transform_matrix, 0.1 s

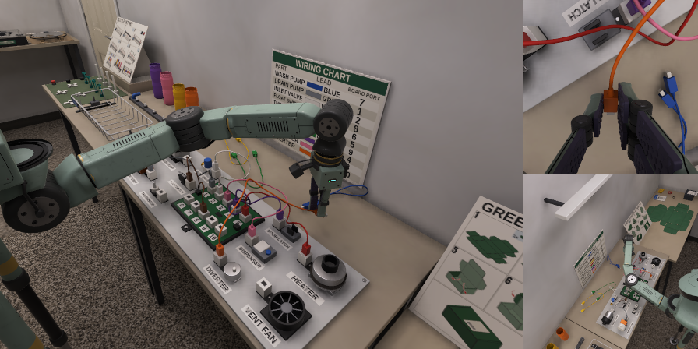R 754 -351 950, 6 2 -100, 53 84 5, 15. Base. Camera 241 -679 1450, 56 60 -57, 74 -67 3
matrix: -0.844 0.533 0.061 0.754 0.535 0.845 0.020 -0.351 -0.041 0.049 -0.998 0.950; gripper: 0.015
base: 0.000 0.000 0.000

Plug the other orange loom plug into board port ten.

matrix: -0.917 0.384 0.108 0.751 0.388 0.921 0.017 -0.349 -0.093 0.057 -0.994 0.961; gripper: 0.000
